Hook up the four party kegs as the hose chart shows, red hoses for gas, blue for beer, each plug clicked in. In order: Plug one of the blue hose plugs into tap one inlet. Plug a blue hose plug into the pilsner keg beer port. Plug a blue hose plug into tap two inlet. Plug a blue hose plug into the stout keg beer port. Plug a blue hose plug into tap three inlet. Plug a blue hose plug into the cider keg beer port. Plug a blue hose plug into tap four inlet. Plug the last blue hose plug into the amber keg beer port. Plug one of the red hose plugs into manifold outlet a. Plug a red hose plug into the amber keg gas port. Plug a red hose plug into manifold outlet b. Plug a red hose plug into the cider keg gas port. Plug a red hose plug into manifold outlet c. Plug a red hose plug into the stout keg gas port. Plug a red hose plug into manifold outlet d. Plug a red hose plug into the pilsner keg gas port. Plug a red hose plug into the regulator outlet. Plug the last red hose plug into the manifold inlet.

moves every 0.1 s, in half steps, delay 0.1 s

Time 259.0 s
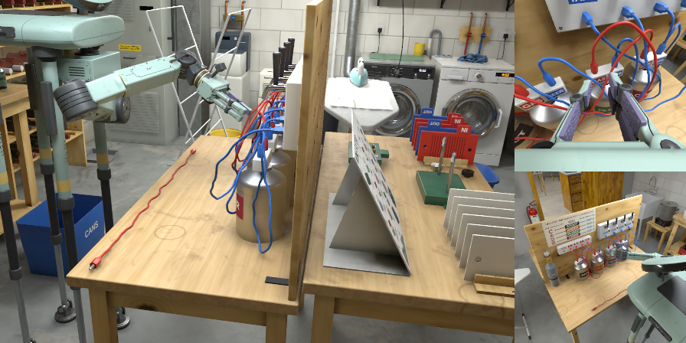C521 R493594614574551456447503415027e384581580

R441504581546518528500e534462518
R448512596545520521500e542468518
R452516606543522519500e550472518
R453516616543524519500e555468523
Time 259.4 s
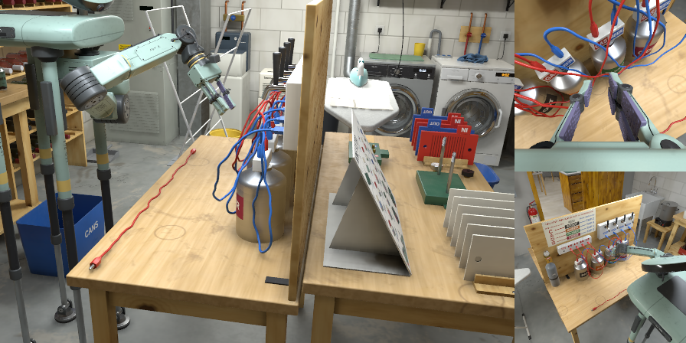C521 R482594627558575467437515424027e390574583

R455516618543526519500e555468525
R455516623542528521500e556464530
R457516623539530524500e569472531
R459516628538532525500e587486536
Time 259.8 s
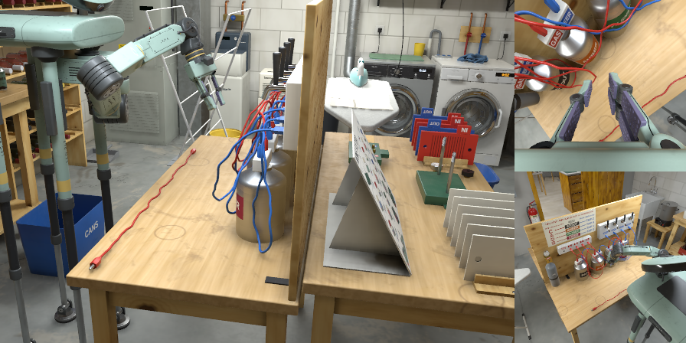C521 R471597653541590485421527445027e400567589

R461520628536532526500e604504539
R462530625530532526500e605510544
R462544622526532528500e608518549
R460558621522534529500e609530554
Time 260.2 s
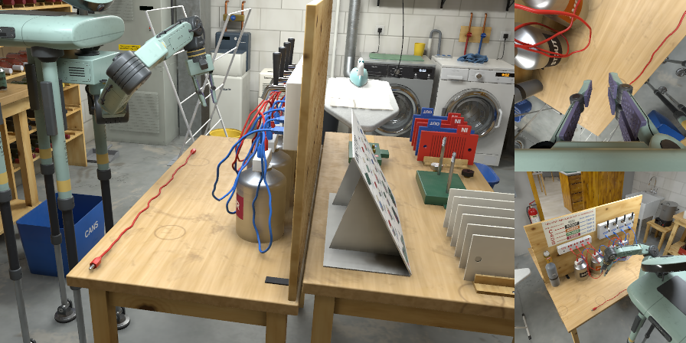C521 R463602678523597500407522470027e419565597

R463572615518532527500e602534558
R463582609515530524500e600548562
R459590605514530520500e588546563
R455592598511530514500e582554563
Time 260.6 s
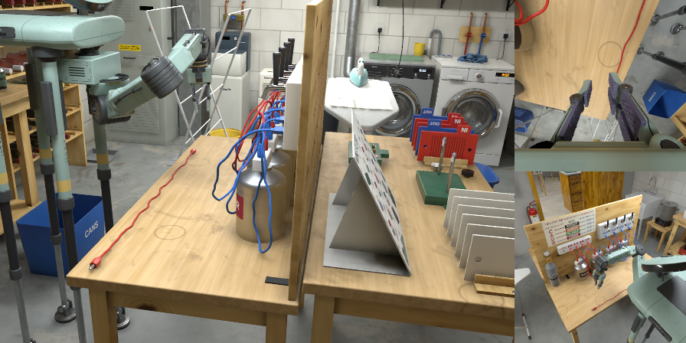C521 R455615702505600508400506494027e440571609

R457584580507526504500e562538557
R459574564507520496500
R475554535506514497500
R490536515504508502500
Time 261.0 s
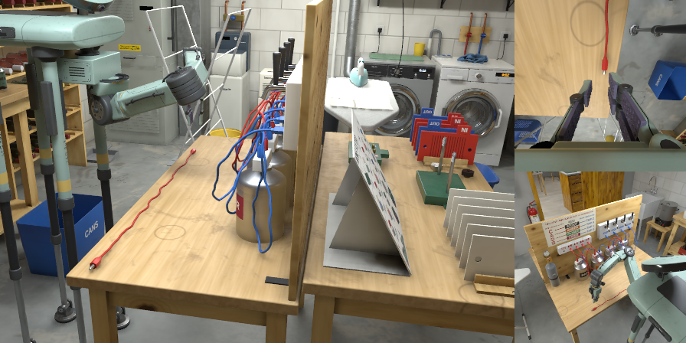C521 R446633718503599512401501512027e453578621

R500520506
hold
hold
hold
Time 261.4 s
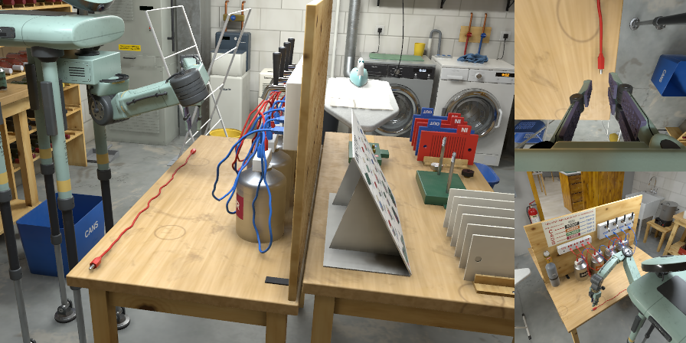C521 R445638720502599514401500516027e454580622

R499514496
R497530491
R498554486e499522482
R496572482e498528477
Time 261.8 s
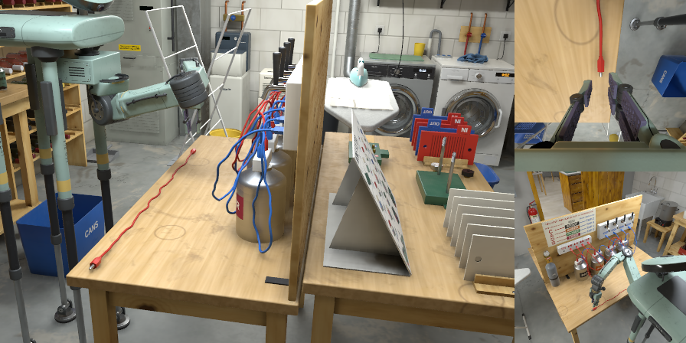C521 R444642719502599514401500516027e454581621

R496578482e500534480
R496572487e503530489
R497556494e506524494
R499540496e504518499
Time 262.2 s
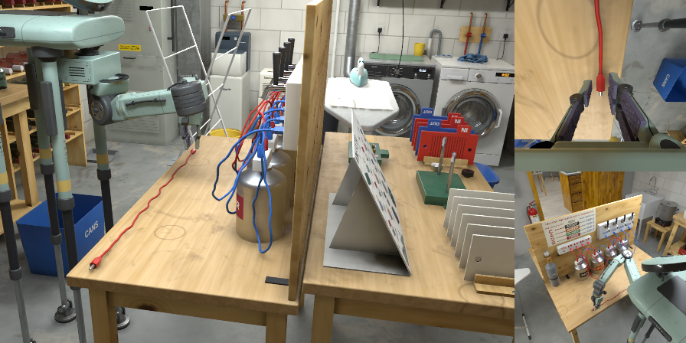C521 R444657716502599514401500516027e455587618

R499524499e503510497
R500512500e501502499
hold
hold
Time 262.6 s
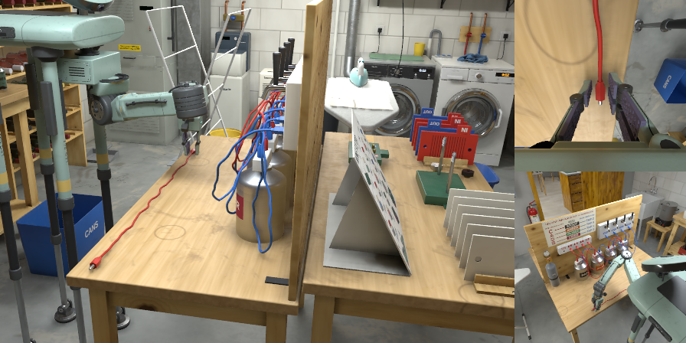C521 R443661716502599514401500516027e455590618

R500502500500500500473
hold
hold
R503502500
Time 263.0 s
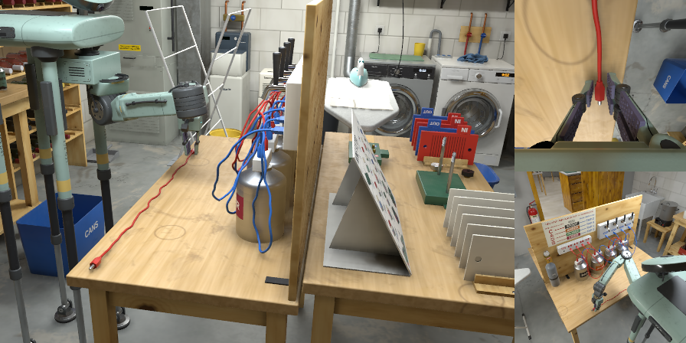C521 R443661716502599514401500516019e455590618

hold
hold
hold
hold
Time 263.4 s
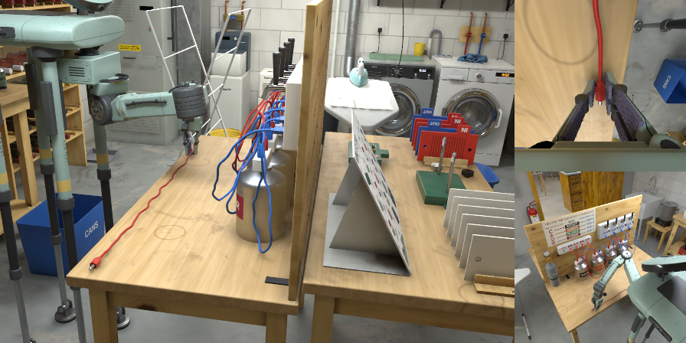C521 R443661716502599514401500516015e455590618

hold
hold
R503492500
R507480499501500499500
R521460496503504500500
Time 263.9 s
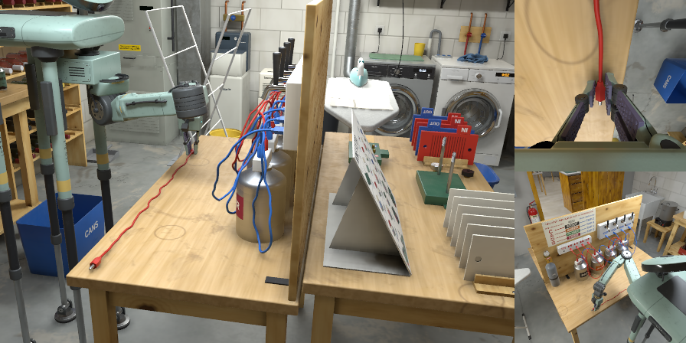C521 R444660716502599514401500516015e455590618

R536442494503508500500
R554424493504512502500e477478475
R568412490507516502500e474476475
R575404492510522502500e475478477
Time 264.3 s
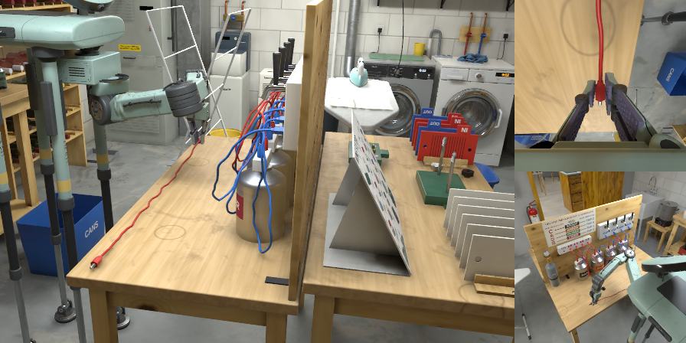C521 R452647715503598517402499522015e452587614

R579400493511528500500e479476484
R576400496513532502500e482474490
R575396498516536502500e485474495
R571398499517536503500e487474498
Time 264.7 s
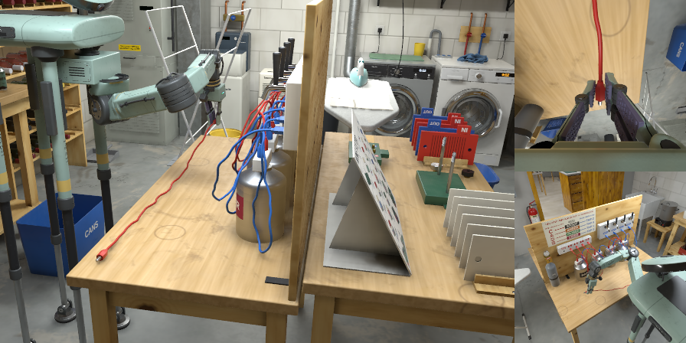C521 R468627713505597525409495541015e447582611

R572394498517536503500e490472504
R572398498515534505500e496470510
R572398500517536506500e508484517
R568406507518536508500e521498525
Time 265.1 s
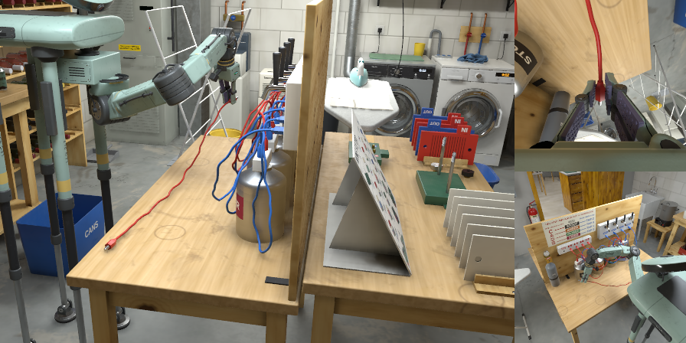C521 R483605713510594534422486561015e445576611

R563420517521536508500
R556438535522538509500
R547456549524542510500e522496534
R541470563525544512500e530512538
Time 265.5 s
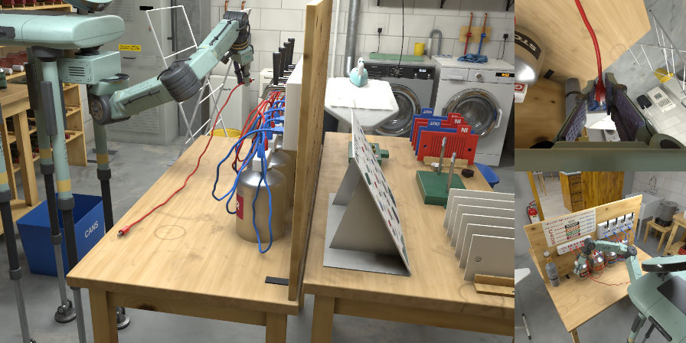C521 R494591716513589543439473575015e449575617

R536480570528544515500e529512536
R534484576528542518500e522502534
R534484576528542518500e518498533
R538484574529540519500e518498536
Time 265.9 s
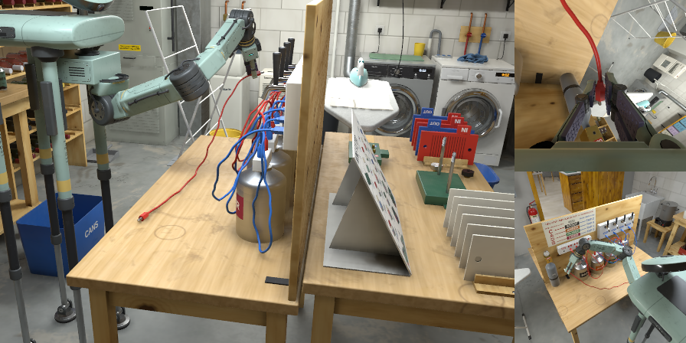C521 R502585732519581555472451582015e454576625

R541486569529536519500e516500532
R554492554526532516500
R570496538522528515500
R586502515517520512500
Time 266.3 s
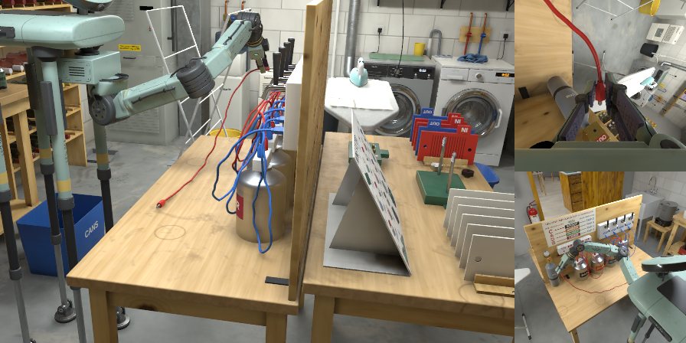C521 R512583745523573564499435576015e458575633

R596506500513514507500e522516537
R591508491
R572506489503504500500
R550504491
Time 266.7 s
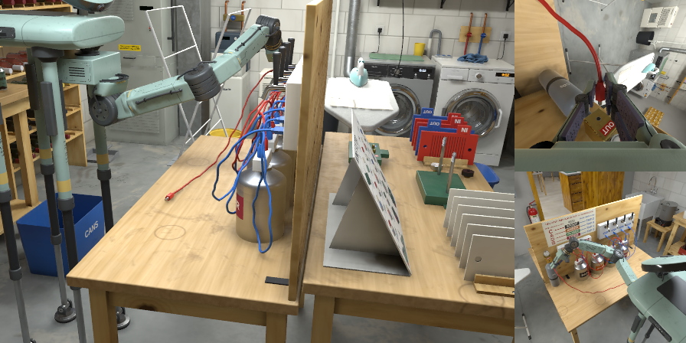C521 R530583745525570567509429570015e462579640

R528502495
R511500497
hold
hold
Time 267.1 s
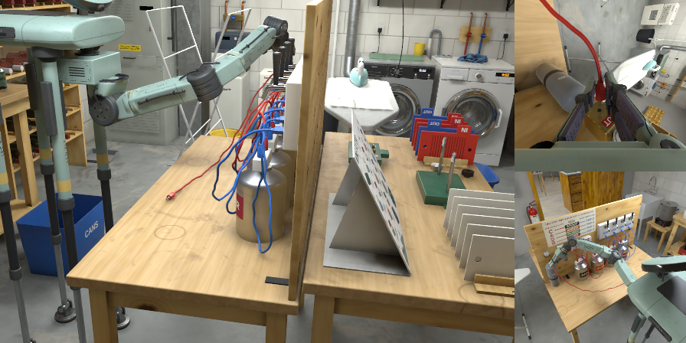C521 R535584744525570567509429570015e464580644

hold
hold
R500500500
hold
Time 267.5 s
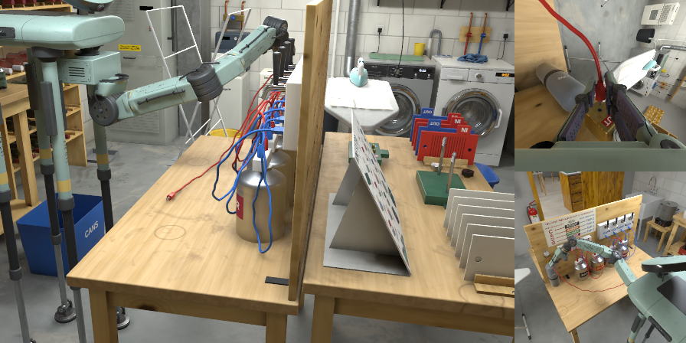C521 R535584744526570567509429570015e464580644

hold
hold
R507500499501502501500
R514500498
R517500498
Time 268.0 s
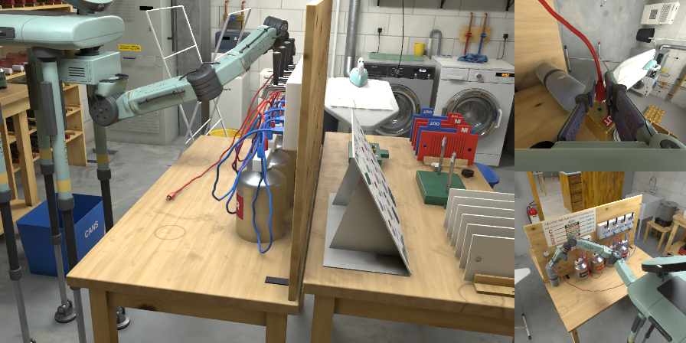C521 R536584744526569567510429570015e464580644

R517500498
R514500498
R511500497
R509500497
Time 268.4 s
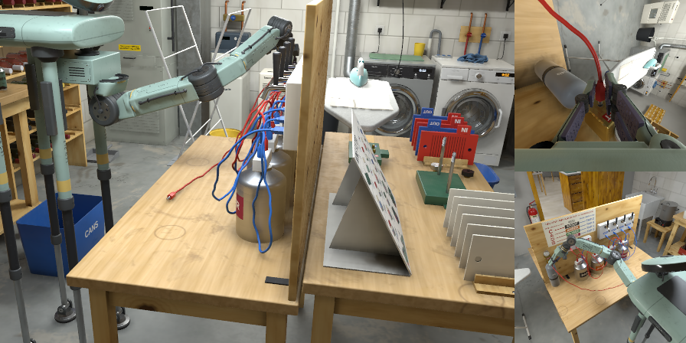C521 R539584743525569567510429570015e465581646

R509498497
R507500499
hold
hold
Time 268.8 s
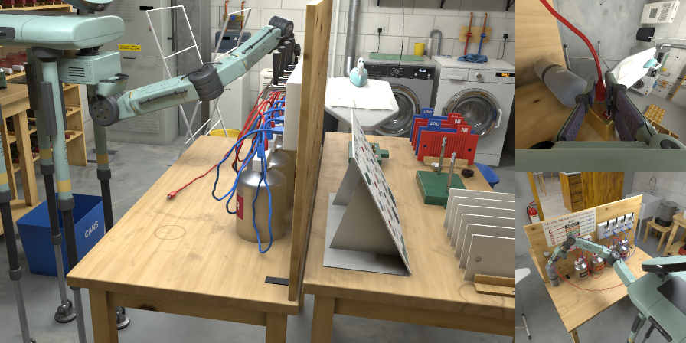C521 R540583743525570567510429570015e465581647

R507502499
R511502497500502500500
R517502495
R520504495500504497500
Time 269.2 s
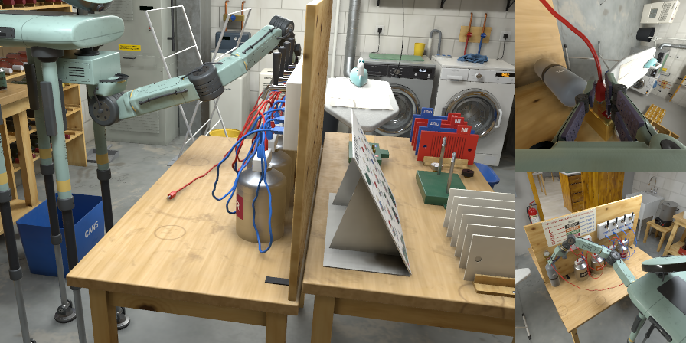C521 R541583743525570567510429570015e465581648

R519504493
R521504491
R526504489499504499500e498494504
R527504488500506497500e499492501
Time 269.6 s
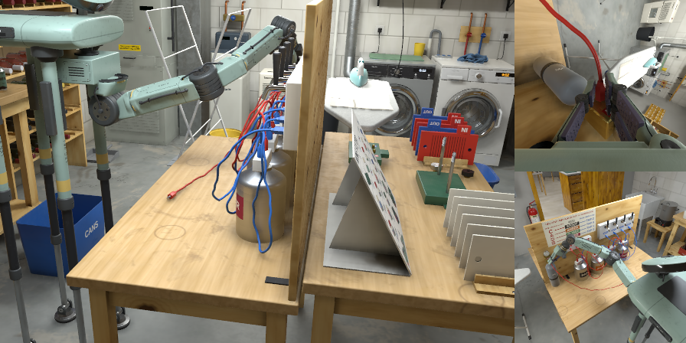C521 R542583743525569567510429570015e465581649

R520504489
hold
hold
hold
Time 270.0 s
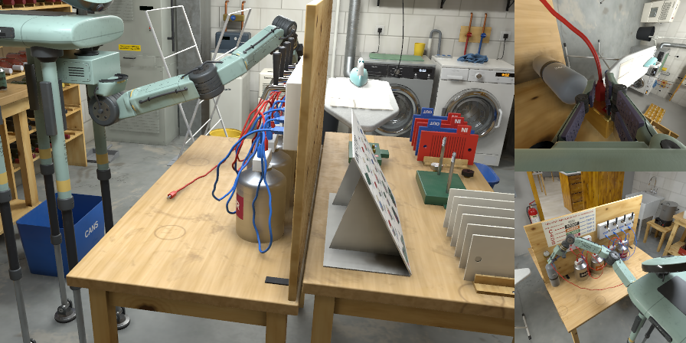C521 R543583743526569567510429570015e465580649

R511502495500504500500
R503502500500500500512
R500502500
hold
hold
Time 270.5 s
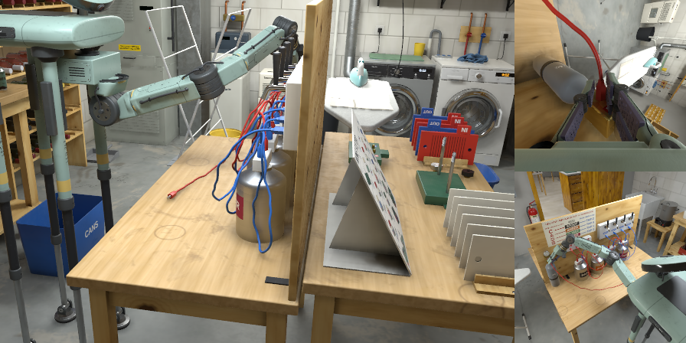C521 R544584742525569567510429570022e465581649

R499498501
hold
hold
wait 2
R500500503
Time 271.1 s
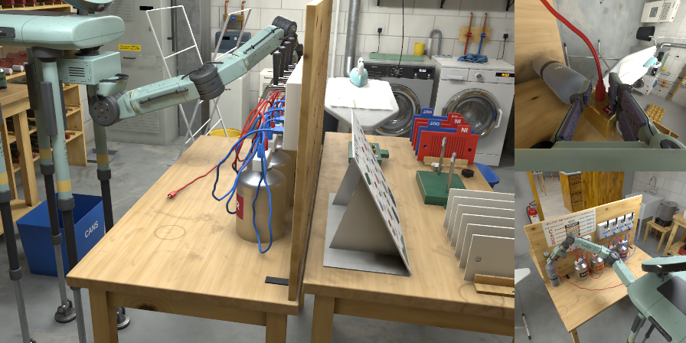C521 R543584743526569567510429570027e465580649

hold
hold
hold
R494494494
R488484487
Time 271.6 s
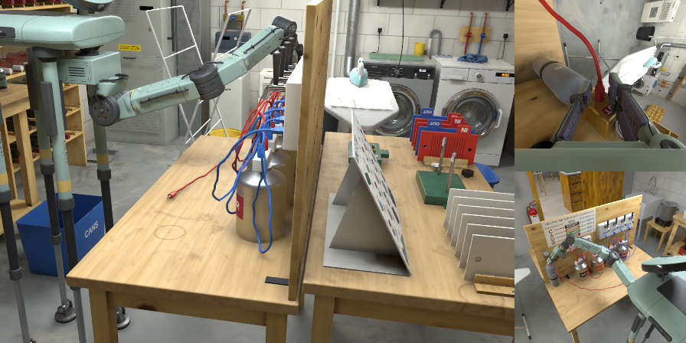C521 R543584743526569567510429570027e465580649

R472470480500502503500
R454460475501504504500
R438452473508504506500
R426450471515506507500e472490427
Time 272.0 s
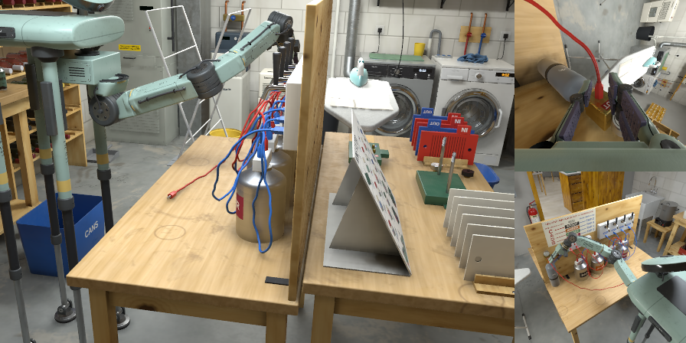C521 R538578739526570567512429569027e463578644

R425468459517508512500e467498416
R424486443511510514500
R430508418505510517500
R437524402500512517500e448516408
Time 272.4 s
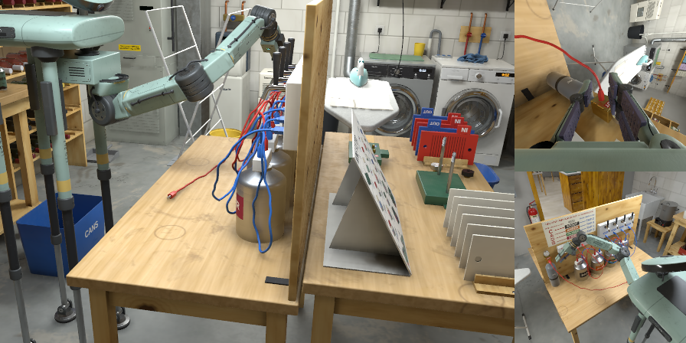C521 R523571731526565572521424561027e456577627

R442534390495514518500e439514407
R442536387491514517500e434512414
R442538384488516517500e430510420
R442540381485518517500e421504426
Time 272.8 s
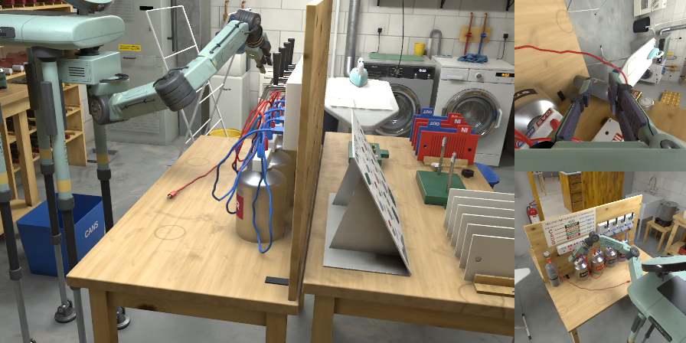C521 R510577710526569568535428560027e444580608

R443540383484520518500
R443540383484522518500
R444540380481526518500e412498446
R444540380480526516500e408492452
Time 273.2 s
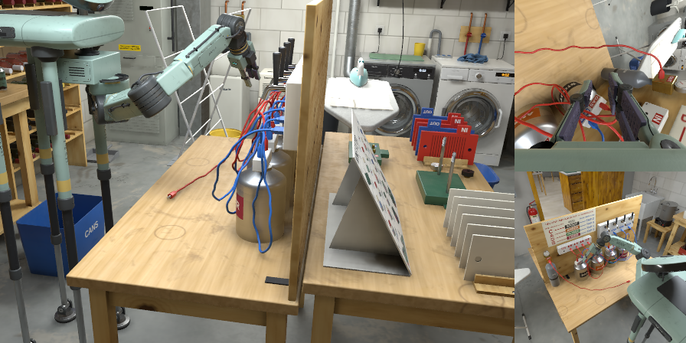C521 R498585686527578557551439560027e428582594

R442540378478528515500e403490459
R444540380480528516500e403494465
R444540377480530516500
R446536380478530515500
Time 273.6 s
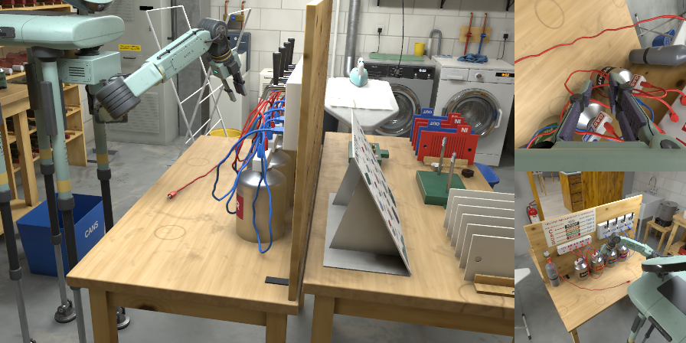C521 R488592664528586542566450556027e408581585

R446536380478532515500e411494485
R445538378478532515500e410492489
R445538378480532514500e411496494
R444536380483530511500e414504496
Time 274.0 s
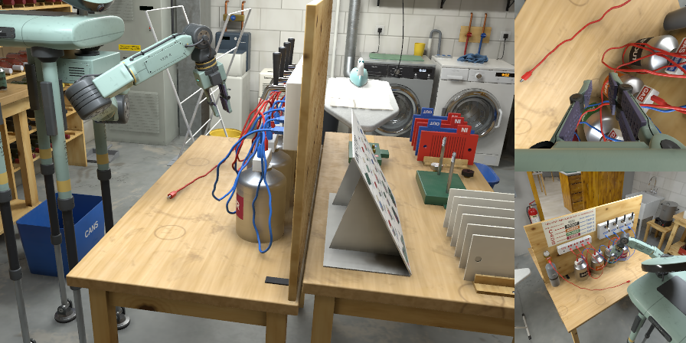C521 R476601637526594521583467544027e389581581

R444536380484530510500e415512498
R448532384487528507500e422514502
R446534383488528508500e424518504
R445532381490526507500e429520507
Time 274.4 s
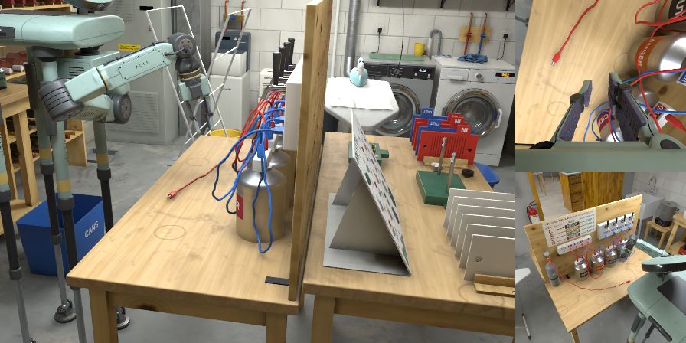C521 R464608613523597506593476529027e372583580

R445532381491524505500e433520508
R446530383491524505500e440518510
R445530384493524507500e447514511
R445528387493520507500e454516510
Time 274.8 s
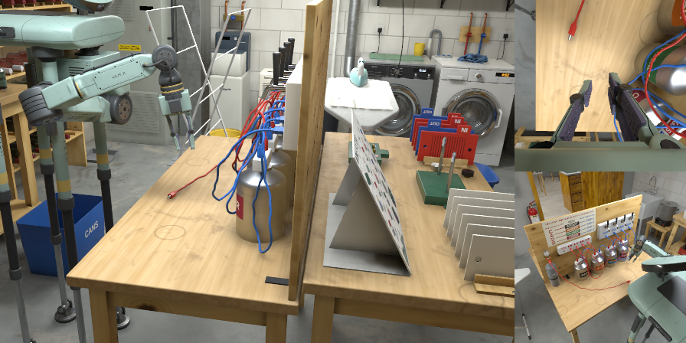C521 R453614588520598497597481513027e357587582

R445528384494518506500e464516509
R445526384494518506500e467514509
R442526381496518507500e474512508
R442524384496516507500e483508505
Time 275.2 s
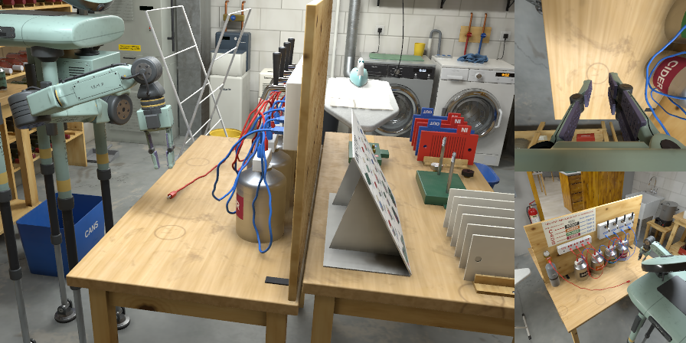C521 R443620568515599492599485501027e349591584

R441524385496512507500e491504503
R441522385497512508500e497506500
R438520380497510508500e507504496
R441520380497508508500e516500493
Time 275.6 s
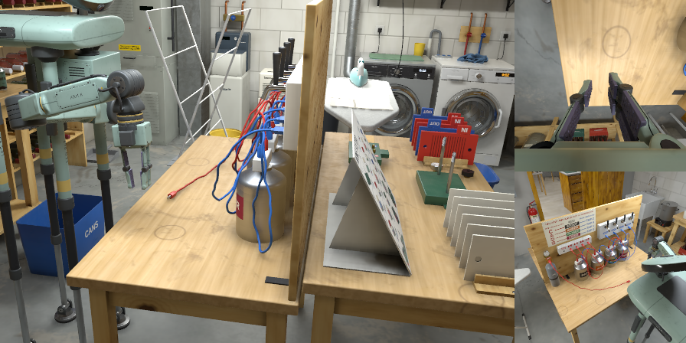C521 R430625541508599489599490490027e347593584

R441524385497506508500e520500492
R445528395497504508500e526502489
R454534411496502510500
R465534434496500510500
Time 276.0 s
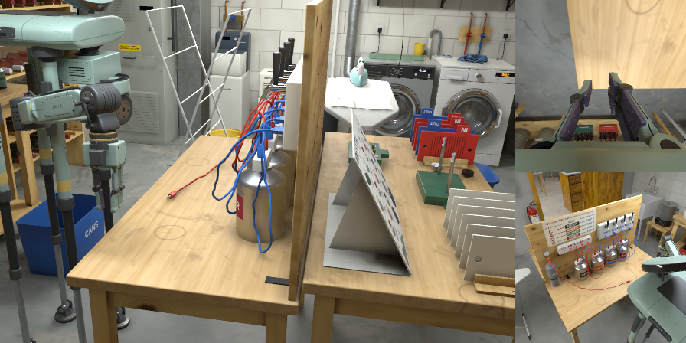C521 R418629520503599488599495485027e351593583

R483532461
R493528481496502501500
R502518496
hold
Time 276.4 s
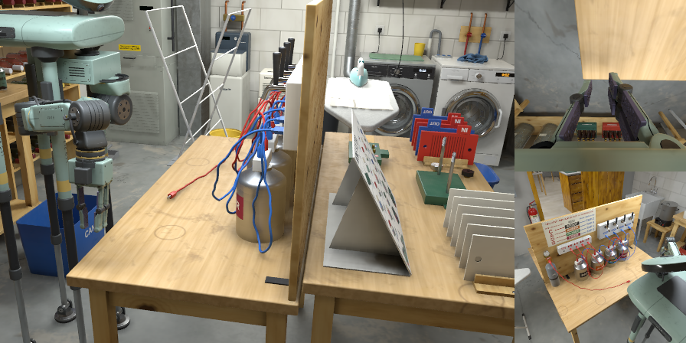C521 R412637508498599486599500484027e353596581

hold
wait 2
R501500499
hold
hold
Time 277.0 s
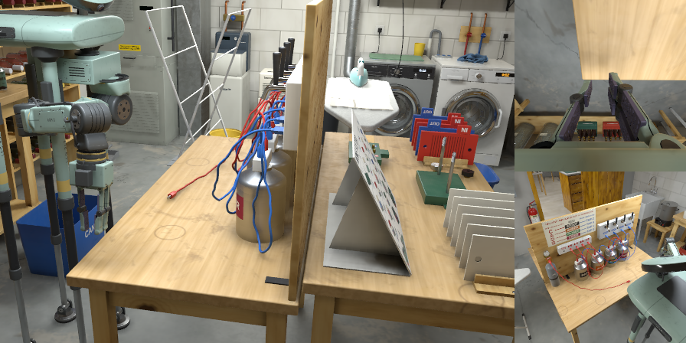C521 R412638508498599486599500484027e353596581

hold
R501510504
R501520510
R500530514
R500534517e486510502
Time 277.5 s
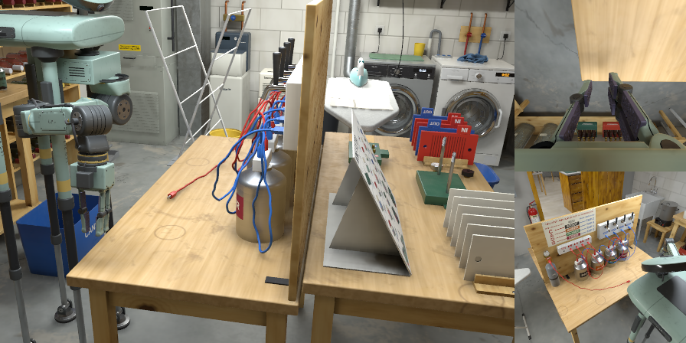C521 R413640509498599486599500484027e352598582

R501534516
R501526513
R500514508
R500504503
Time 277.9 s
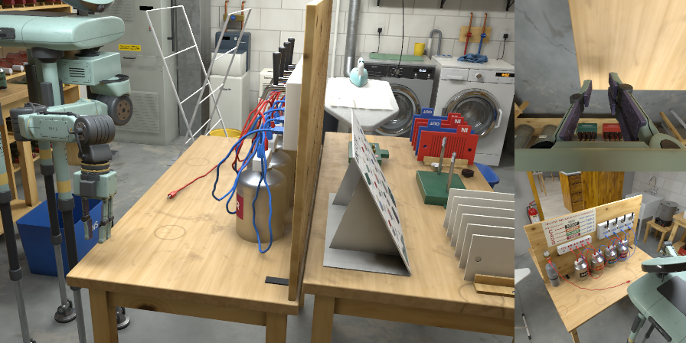C521 R413646512498599485599500484027e349600582

hold
hold
R506500494
R513500490500500503500
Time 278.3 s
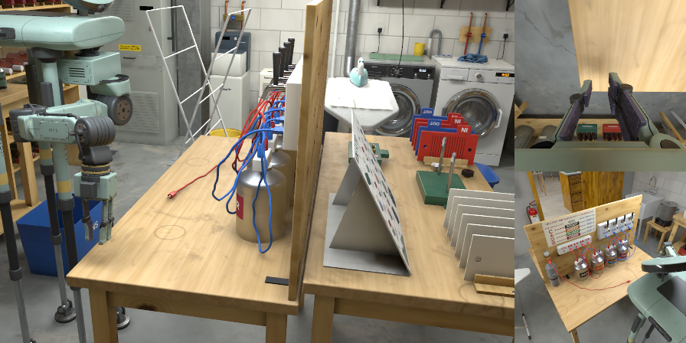C521 R413646513498599486599500484027e349601582

R516500488
R514500489
R509500492
hold
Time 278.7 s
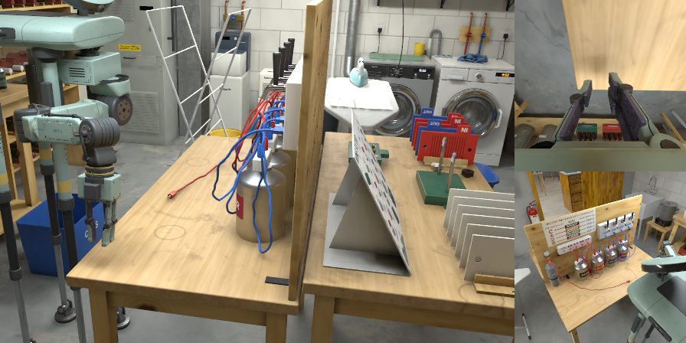C521 R415646510497599486599501484027e353600581

hold
hold
R490492496
R479482490
R465468481
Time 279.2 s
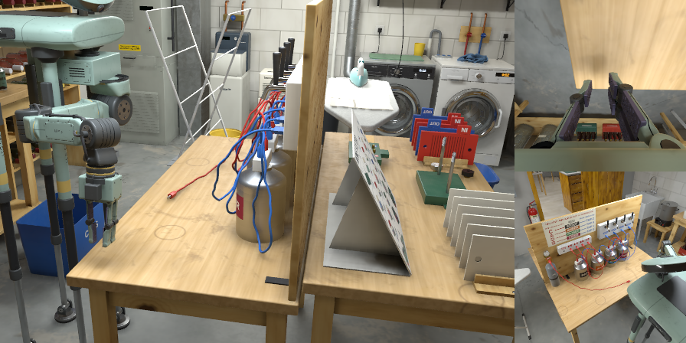C521 R415646510497599486599501484027e353600581

R457462475
R460466475
R471476484
R486486491
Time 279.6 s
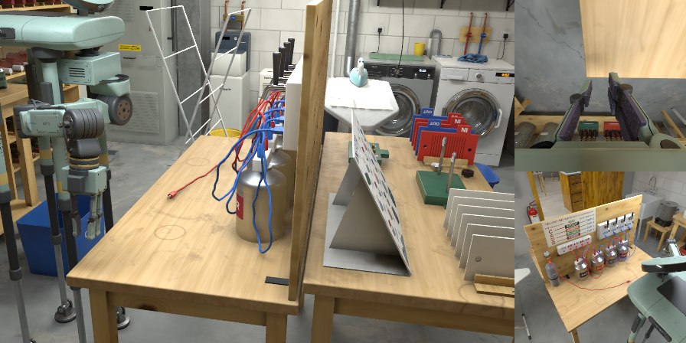C521 R408639505497599486599501484027e352597582

hold
R499500499
hold
hold
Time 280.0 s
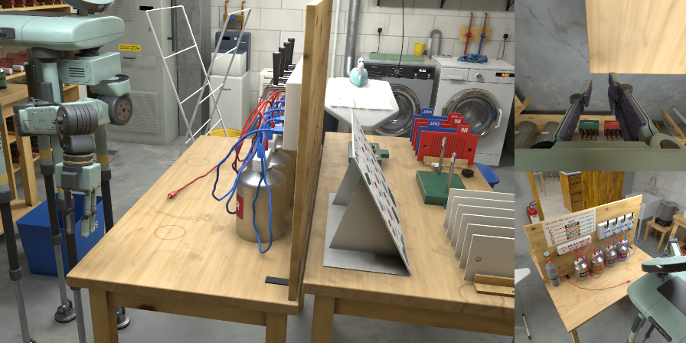C521 R406637504497599486599501484027e352596582

hold
R505498511500502500500
R508494526e484492507
R517490550500504500500e473488512
